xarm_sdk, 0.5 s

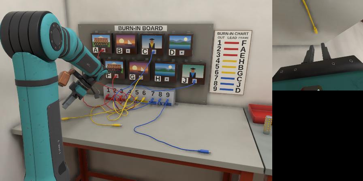R 467 290 876, -50 52 -69, -72 -69 0, 24. Camera -325 -465 1277, 86 41 -30, 43 -90 -1
arm.set_servo_cartesian([466.6, 289.9, 876.4, -180.0, 46.1, -46.3])
arm.set_gripper_position(189)

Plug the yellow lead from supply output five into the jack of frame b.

arm.set_servo_cartesian([464.8, 290.7, 865.6, -180.1, 46.2, -46.1])
